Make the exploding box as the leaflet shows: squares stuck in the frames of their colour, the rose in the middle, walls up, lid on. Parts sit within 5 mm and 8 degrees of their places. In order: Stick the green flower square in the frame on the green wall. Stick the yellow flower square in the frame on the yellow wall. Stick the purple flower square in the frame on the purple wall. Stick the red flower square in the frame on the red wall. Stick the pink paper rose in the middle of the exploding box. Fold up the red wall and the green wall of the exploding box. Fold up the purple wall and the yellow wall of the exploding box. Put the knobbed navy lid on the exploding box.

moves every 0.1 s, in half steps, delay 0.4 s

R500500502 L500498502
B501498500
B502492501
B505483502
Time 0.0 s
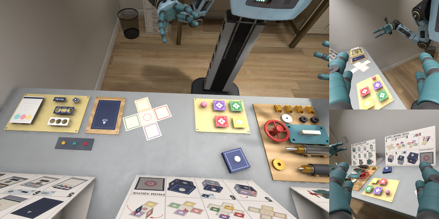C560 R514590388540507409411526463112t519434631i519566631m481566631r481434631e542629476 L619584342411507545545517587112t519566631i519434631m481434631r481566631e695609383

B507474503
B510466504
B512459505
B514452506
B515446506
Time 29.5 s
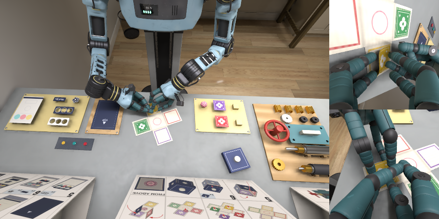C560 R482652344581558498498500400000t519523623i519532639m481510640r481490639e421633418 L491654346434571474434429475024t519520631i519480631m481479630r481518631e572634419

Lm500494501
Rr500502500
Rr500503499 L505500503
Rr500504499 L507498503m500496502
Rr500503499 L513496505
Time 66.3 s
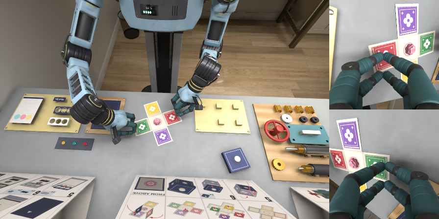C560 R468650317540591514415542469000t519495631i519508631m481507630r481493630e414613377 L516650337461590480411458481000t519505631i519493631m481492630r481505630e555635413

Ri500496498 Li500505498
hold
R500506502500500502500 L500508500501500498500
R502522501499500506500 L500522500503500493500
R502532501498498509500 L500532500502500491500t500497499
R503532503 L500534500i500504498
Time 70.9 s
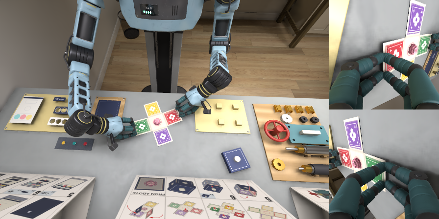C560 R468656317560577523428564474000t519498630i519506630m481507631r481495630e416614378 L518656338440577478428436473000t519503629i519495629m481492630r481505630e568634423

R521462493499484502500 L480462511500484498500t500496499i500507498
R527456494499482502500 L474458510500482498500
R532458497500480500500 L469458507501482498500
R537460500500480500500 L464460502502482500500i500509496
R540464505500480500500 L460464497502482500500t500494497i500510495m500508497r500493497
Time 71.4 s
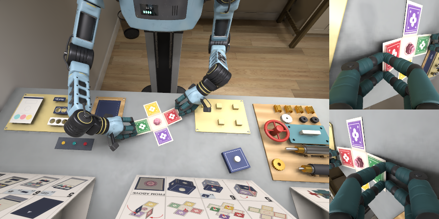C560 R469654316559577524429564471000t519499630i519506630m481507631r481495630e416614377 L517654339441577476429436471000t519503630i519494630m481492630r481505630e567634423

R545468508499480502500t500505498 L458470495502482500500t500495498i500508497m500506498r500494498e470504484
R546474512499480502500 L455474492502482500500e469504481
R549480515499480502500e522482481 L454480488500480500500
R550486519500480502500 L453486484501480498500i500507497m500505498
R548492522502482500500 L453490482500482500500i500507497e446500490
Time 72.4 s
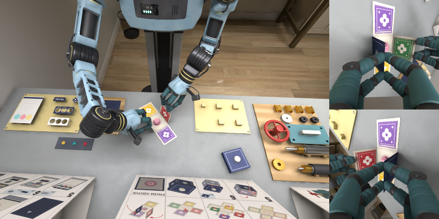C560 R484641319550578538438562453000t518496631i519505630m481504630r481496629e425606367 L502642337451578462437438453000t519505632i519495630m481495629r481504630e555635420

R521512518521502475500 L482512486479500525500
R513508513514502482500 L490508490486498518500m500505498r500493497
R508502508506500492500i500492497m500492497r500508497 L495502497t500492496i500510496m500507497r500492496
R496494499497498505500t500508496i500490496m500491496r500509496 L504496507503498497500t500491495i500512494m500508496r500490495
R486490491489496515500i500489495m500489495r500511495 L514490515511498487500t500490495i500513494m500510495r500489494
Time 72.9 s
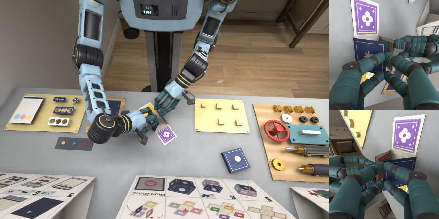C560 R490643323560563549451577461000t518496631i519506630m481506630r481494630e429608368 L496643332440564452450423461000t519505632i519495631m481495630r481505630e550635426

R477486479482492521500t500509495i500488494m500488494r500512494 L522486524518494479500r500488494
R473486471477488526500 L528486531521488475500i500513494
R470490468477486526500e495454470 L531490536523484474500
R467494464477484524500 L534496539523484474500
R467502464480488521500t500505499i500496499m500497499r500503499 L534504539519488477500
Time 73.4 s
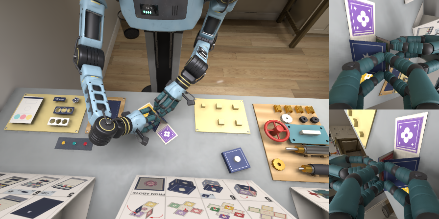C560 R490643323560562550452578461000t518495631i519507630m481506631r481494630e430608368 L496643332439563451451422461000t519505631i519494631m481494630r481505631e551634429

R468506466484494518500t500504498i500498499m500497498 L533508536516494482500t500492496i500511495m500508496r500491495e489498507
R473502473487498515500m500498498r500502498 L527500529513498485500t500491496i500512495m500509496r500489495e481498505
R481494482488500511500t500507496i500493496m500493496r500507496 L521492522512498489500t500490495i500513494m500510495r500488494e473496500
R490490490492500508500t500509496i500489495m500490495r500510495 L514488515e476498495
Rt500509496i500488495m500488495r500511495 Le485498495
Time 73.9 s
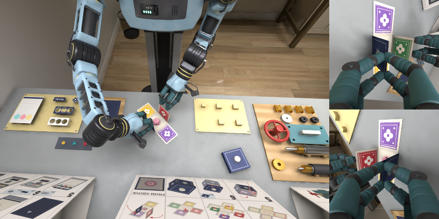C560 R483642316545577544445563446000t518494632i519506630m481506631r481494631e430600363 L503642340455578456444437446000t519505631i519494631m481494630r481505631e548634428

R498496500r500511495 L503496505501500498500
Ri500488495
Rt500509496
Rr500512495
R491498506500508500500t500506497i500492497m500493497r500507497 L504498499502510500500t500496498i500505498m500502499r500497498
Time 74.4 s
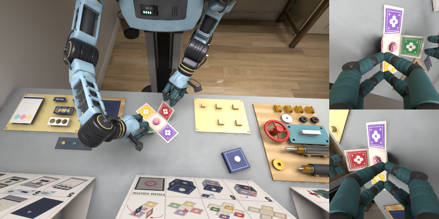C560 R480641312540583539441556442000t518496631i519507630m481506630r481494630e429597361 L506641343460583460441444442000t519505631i519494631m481494630r481505630e545633430

R474496512498524500500t500503499i500497499m500498499r500502499 L514496497502526500500i500504498m500501499
R461494517499538502500t500502499 L524494490503540497500t500497498
R456492523497546503500 L531492485501546498500i500504498m500502499
R459492528499550502500i500497498 L536492477501550496500r500497499
R462494531499550502500 L537494473501550496500
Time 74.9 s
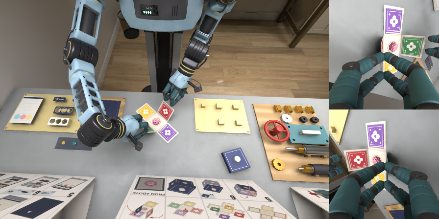C560 R479641312540583538440556443000t518495631i519507630m481506630r481494630e428597361 L507641343460583462439445443000t519506632i519494631m481493630r481506631e544633429

R465496537499550504500 L536496469501550496500e545500412
R470498538499550504500 L531498466501550496500i500503498e567494407
R475498543501550504500i500497499 L526498463501550496500t500497498e584488403
R480500546501550504500 L524498460501550496500e588478402
R484504547501550504500 L521502456501550496500e587468404
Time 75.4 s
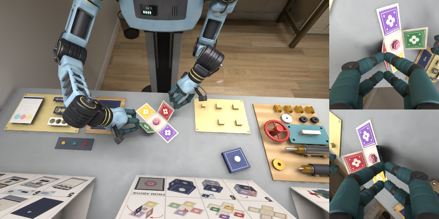C560 R471640316549585522423553464000t518495631i519508630m481506631r481493630e413605371 L513640339452585478423447465000t519506631i519494631m481493630r481506630e548635416

R488510548501550504500 L516510455501550496500t500497499e582458409
R491516549501550504500 L512516454501550498500i500503499e574452413
R495518550501550504500 L510520453500550498500e563446416
R500520551501550504500 L503520452500550498500e550442416
R505520550501550504500 L499520453497550497500e536438418
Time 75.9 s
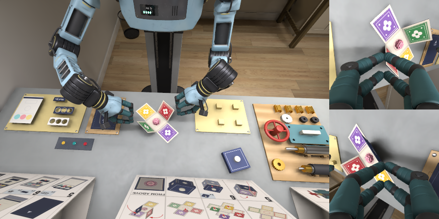C560 R467640324550587503414550494000t518495631i519508630m481506631r481493630e400610384 L517640331450587497413450494000t519506631i519494630m481493630r481506630e563633397

R510520551503550503500 L494520454497550497500e520436419
R514520550503550503500t500502499e497518548 L490522455497548497500e499442424
R518520549503550503500i500497499 L485522454497548497500
R521520546503550503500 L481522455497550497500t500498499i500503499r500496499
R523520546503550503500 L478522458495550497500
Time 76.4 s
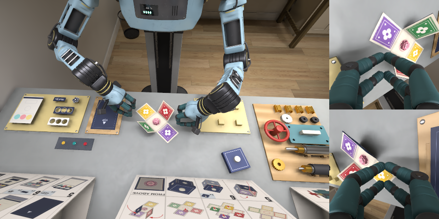C560 R466644334545588486416548525000t518495631i519508630m481506631r481493630e393612397 L518644322455588515416452525000t519506631i519493630m481493630r481506630e576622380

R527522545503550503500 L474522461495550497500m500503500
R523518538500542502500 L476518469495542497500m500503499r500496498
hold
R509502510500512500500
R503500505 L498500500496504499500
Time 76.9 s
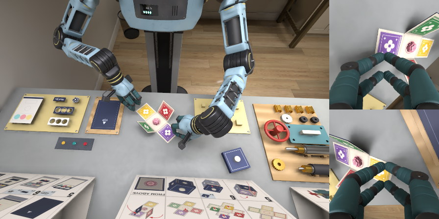C560 R469649343536589474428545553000t518495631i519508630m481506631r481493630e393616406 L515649313464589528429454553000t519506631i519493630m481492630r481506631e571611366

hold
hold
L500500502500500500500
hold
hold
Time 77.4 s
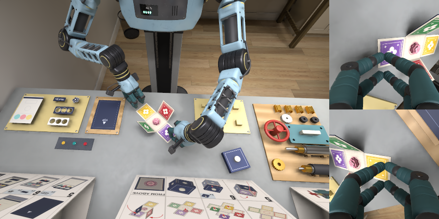C560 R472650346531590469437544564000t518495631i519508630m481506631r481493630e396620409 L513651310470590532437456564000t519506631i519493630m481493630r481506631e564606360

L500498502
R502502501500500502500 L500500502
R502516501503502505500 L499512502495500497500
R505530503506504509500 L497526503492502494500
R504534501506502509500 L497532503492502494500
R504530501r500504499 L499530502
R504520499 L499520504
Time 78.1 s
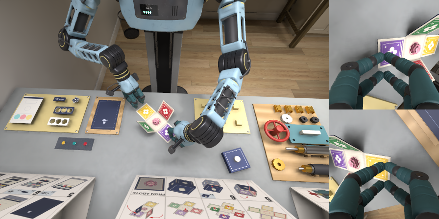C560 R472651346531590469437544564000t518495631i519508630m481506631r481493630e396620409 L512651310470590532437456564000t519506631i519493630m481493630r481506631e564606360

R504510499 L497510507
R505504497 L496504507
R507500496 L494500510
R507500496
R505498497t500503498r500503498 L497496505t500497499
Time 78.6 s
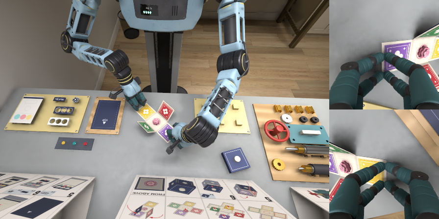C560 R472656346527592472436539566000t518495631i519508630m481507631r481493631e399621408 L512656310473592529436460566000t519507631i519493630m481493630r481506631e563608361

R503490497502502501500 L497488505498500499500r500497499
R505480497503502503500 L497478505495500497500
R507470494508502506500m500495498r500503499 L494468510492500492500
R511462493511500512500 L493462512487500489500
R514462489516500515500 L489462515484500485500t500497499
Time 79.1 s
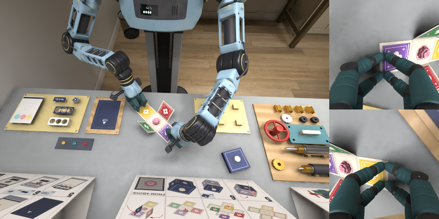C560 R473657345527592472435539566000t518495631i519508630m481508631r481494631e400622407 L511657311473592528436461566000t519506631i519492631m481492630r481505630e564608362

R515464486516500515500 L487466515484500485500i500505498r500497498
R514470489513500513500m500493497e531490439 L489474515489500488500m500504499
R510480491e515484451 L491482512492500492500
R507488494505500505500m500493498e503484467 Lr500497499
R502498500e490484482 L497498505
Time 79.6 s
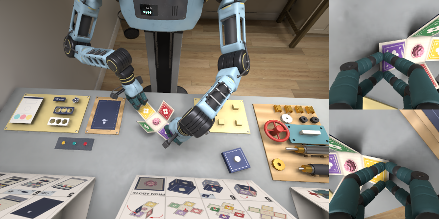C560 R474652344521595478434531568000t518495630i519509630m481509631r481495630e404622400 L510651312478595522434469568000t519505631i519492631m481492630r481505631e565608362

R495510505497500497500e473484500 L504510499505500503500
R490522510490500492500e460486522 L509522494508500508500
R489528513487500487500 L510528491513500513500
R489528513484500483500 L510528491516500517500
R487518515481500482500 L512520489518500516500
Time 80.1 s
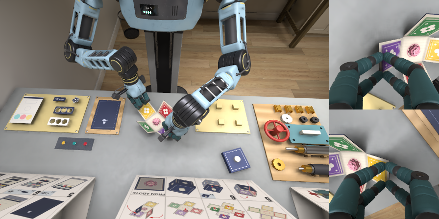C560 R476648343515598484432522570000t518495630i519508630m481509631r481495630e407620392 L509648313484598516432478570000t519505631i519492631m481491631r481505630e565608362

R485510516479500482500 L516510488519500518500m500505498
R486506518479500480500t500502499 L515506486519500520500t500498499
R488508517477500479500r500503499 L515506486522500524500
R491514514474500475500 L510514491527500527500
R494518510471500472500m500495498e460476577 L507518494527500527500
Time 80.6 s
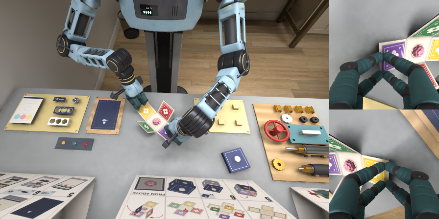C560 R474652345523594476434533568000t518495630i519508630m481508632r481495630e399618399 L511652311477594524434466567000t519505631i519492631m481492631r481505630e564608362

R497518507474500475500e472482566 L504518499524500523500
R499512504479500480500e483486549 L502514501519500518500
R502508500 L499508506
R505504497m500496498 L496504509
R505502497 Lt500498499
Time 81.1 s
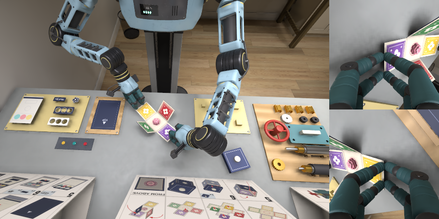C560 R471655347537584461441554561000t518495630i519508630m481507631r481494630e389613412 L513654309462584540442445560000t519505631i519493630m481492631r481505630e560604359

hold
Rt500505498i500494497m500492496r500506497 Lt500496499i500506498m500505498r500495498
L499500504t500496498
Ri500494498r500506497 Li500506498
Lt500496498i500507497m500505498r500496498
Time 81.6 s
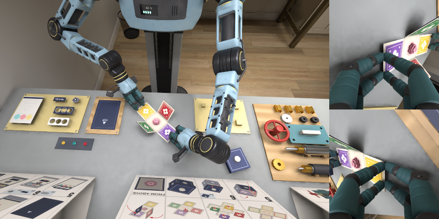C560 R472656346544577454447564556000t518496630i519507630m481507631r481494630e387612418 L512656309456577546447436555000t519504630i519494630m481494630r481504630e557601357

Rt500503499
hold
Rt500504499
Ri500493498 Lt500494498i500509496
Li500510496m500507497
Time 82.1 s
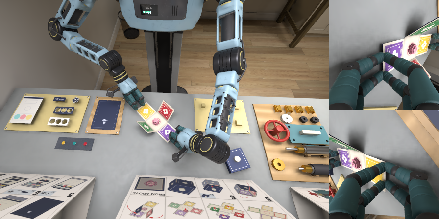C560 R472656346544577454447564556000t518498629i519506630m481507631r481495630e387612418 L512656309456577546446436555000t519504630i519494630m481493630r481503630e557602357

Ri500493497
Lt500495498i500508497m500506498r500495498
Lt500497499i500506498m500503499r500498499
R498492492500490500500 L503490512500490500500t500498499
R493478479500474500500 L510476524500476500500i500506498
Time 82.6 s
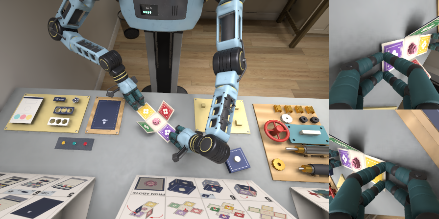C560 R472656346544577454447564556000t518498630i519506631m481507631r481495630e387612418 L512656309456577546447436555000t519504631i519493631m481492631r481504630e557602357

R489466463500462502500 L513466540500462500500m500504498
R492458455500454502500 L514460550500456500500
R497456449500452502500 L507458556500452500500e577564577
R504458448502450500500 L497460560500452500500
R514460445502450500500 L487464558500452500500i500505498
